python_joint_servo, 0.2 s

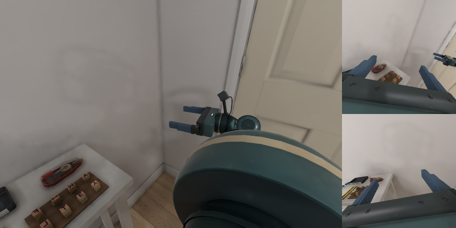R joints -38 20 74 132 105 -53 139, 289 -482 194, 99 10 -7, 10 -99 0, 110. L joints 24 15 -24 138 -132 62 1, 398 -18 243, 50 -87 -7, -87 -50 5, 110. Torso joints 254. Base. Head -58 29. Camera 77 -77 458, 46 -74 -49, -85 -53 0
right.servo_j([-0.665, 0.343, 1.300, 2.301, 1.840, -0.925, 2.433])
right.gripper.move(0.110)
left.servo_j([0.426, 0.259, -0.420, 2.413, -2.303, 1.077, 0.024])
left.gripper.move(0.110)
torso.move(0.254)
base.move(0.000, 0.000, 0.000)
head.move(-1.017, 0.509)

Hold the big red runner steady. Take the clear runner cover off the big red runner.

right.servo_j([-0.665, 0.343, 1.299, 2.302, 1.839, -0.924, 2.434])
left.servo_j([0.425, 0.260, -0.419, 2.413, -2.301, 1.076, 0.023])
base.move(0.004, -0.026, -0.024)
